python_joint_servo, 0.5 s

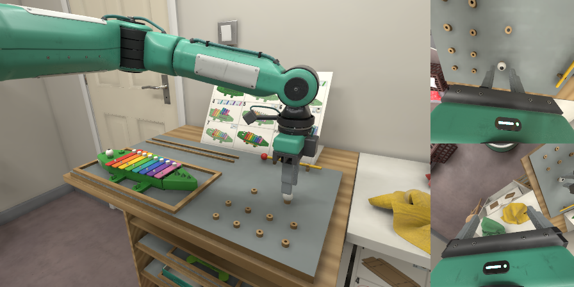R joints 102 37 -86 100 -79 99 -110, 577 -155 281, 0 0 -100, 10 100 0, 110. L joints 90 32 -103 96 89 -77 -9, 603 130 64, 0 0 -100, 96 29 0, 32. Torso joints 640. Base. Camera 197 -109 336, 60 72 -36, 76 -65 -4
right.servo_j([1.774, 0.643, -1.496, 1.741, -1.378, 1.733, -1.923])
right.gripper.move(0.110)
left.servo_j([1.575, 0.557, -1.794, 1.669, 1.546, -1.347, -0.164])
left.gripper.move(0.032)
torso.move(0.640)
base.move(0.000, 0.000, 0.000)

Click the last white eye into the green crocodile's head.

left.servo_j([1.561, 0.555, -1.807, 1.665, 1.533, -1.329, -0.163])
